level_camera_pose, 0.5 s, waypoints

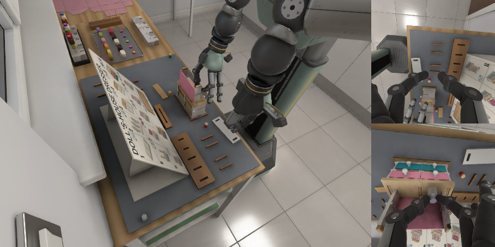R 78 537 557, -27 94 -22, 60 -1 -80, 8, tips 0 -14 145, 23 85 142, 0 12 146, -23 79 145. L 172 461 328, 0 100 0, -89 0 -46, 16, tips 0 17 145, 23 -102 129, 0 -16 147, -23 -103 129. Base. Camera 1471, 4 81 58, 100 -5 0
R520634389473594478560499420008t500500500i500500500m500500500r500500500 L543615332500600500411500454016t500500500i500500500m500500500r500500500 B500500500

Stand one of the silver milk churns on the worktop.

R519637389473593475560496420000t500506497m500490496
